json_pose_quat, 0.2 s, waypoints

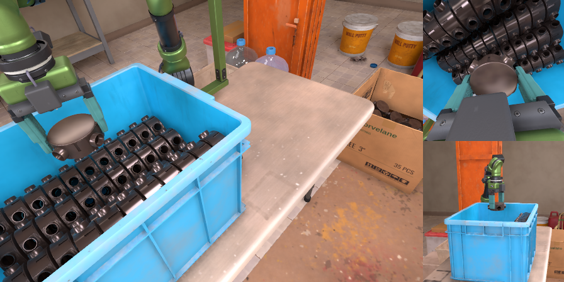R 181 -351 339, 0 1 -100, -29 -96 0, 84. Camera 602 -388 613, -56 45 -70, 70 71 -10
{"arm": {"position": [0.181, -0.351, 0.339], "rotation": [0.002, -0.989, 0.149, 0.002], "gripper": 0.084}}

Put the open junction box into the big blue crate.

{"arm": {"position": [0.182, -0.363, 0.332], "rotation": [0.000, -0.989, 0.148, 0.000], "gripper": 0.073}}
